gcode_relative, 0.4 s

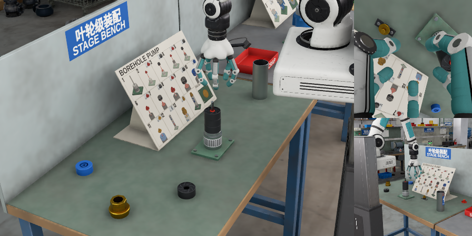R 390 -103 206, 1 1 -100, 47 88 1, 65, tips 0 -41 147, 39 -13 147, 24 33 147, -24 33 147, -38 -13 147. Base. Camera 9 1422 951, 29 -82 -49, -95 -30 -5

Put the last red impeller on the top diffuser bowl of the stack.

G91 G1 X7.1 Y-93.4 Z-14.6 A-0.4 B-0.1 C1.7 S65.6
